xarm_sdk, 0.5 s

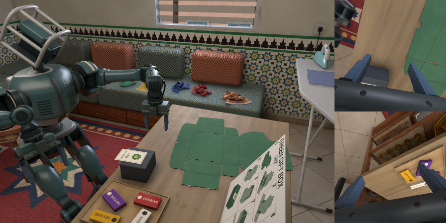R 436 -223 149, 38 0 -93, 0 100 0, 110. L 510 234 135, 0 1 -100, 89 45 0, 76. Base. Camera 1179 -469 725, -58 67 -47, 77 64 -2
right.set_servo_cartesian([435.6, -223.2, 148.8, 179.8, 22.3, 180.0])
right.set_gripper_position(850)
left.set_servo_cartesian([509.9, 233.7, 135.3, 179.9, -0.3, 116.8])
left.set_gripper_position(587)
base.move(0.0, 0.0, 0.0)

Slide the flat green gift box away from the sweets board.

right.set_servo_cartesian([435.5, -222.6, 149.1, 179.9, 22.3, 180.0])
left.set_servo_cartesian([509.8, 234.3, 135.1, 179.9, -0.3, 116.8])
base.move(31.6, 76.7, 5.3)
